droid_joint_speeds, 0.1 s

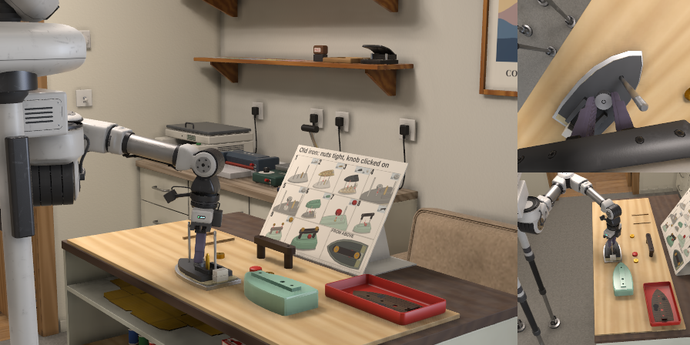R joints -69 99 98 122 85 84 -14, 628 75 61, -9 6 -99, 61 79 0, 25. Torso joints 661. Base. Camera -355 -1483 580, 59 79 -17, 80 -60 0

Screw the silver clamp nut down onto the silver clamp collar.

[-0.02, 0.02, 0.00, 0.15, 0.22, -0.03, 1.89, 0.85, 0.000, 0.000, 0.000, 0.00]
